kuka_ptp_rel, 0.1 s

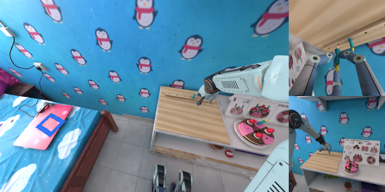R joints 2 13 108 -36 24 2, 545 -77 125, 45 -26 -85, 82 49 29, 9, tips 0 -12 146, 11 7 146, -11 6 146. Torso joints 149. Base. Camera 58 226 615, 63 14 -77, 21 -98 0

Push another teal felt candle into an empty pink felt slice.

PTP_REL {A1 2.33, A2 -0.81, A3 1.09, A4 2.05, A5 0.01, A6 -1.78}
GRIP(0.0)
